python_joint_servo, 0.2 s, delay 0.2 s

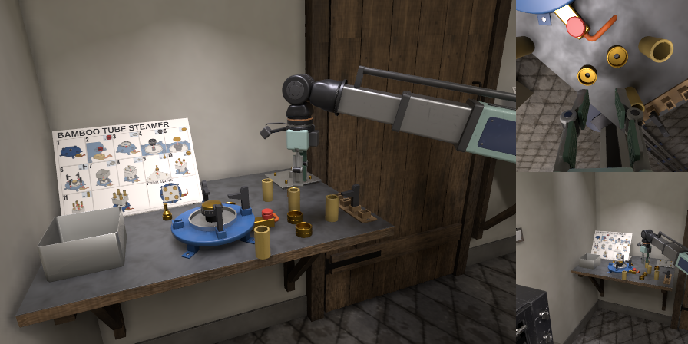R joints 42 102 108 106 0 -102 -3, 538 -442 142, 0 0 -100, -63 -78 0, 34. Torso joints 537. Base. Camera 891 293 430, -29 -90 -31, -95 32 -5
arm.servo_j([0.737, 1.785, 0.108, 0.106, 0.004, -1.785, -0.053])
arm.gripper.move(0.034)
torso.move(0.537)
base.move(0.000, 0.000, 0.000)

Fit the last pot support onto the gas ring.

arm.servo_j([0.836, 1.796, 0.082, 0.081, -0.001, -1.794, -0.503])
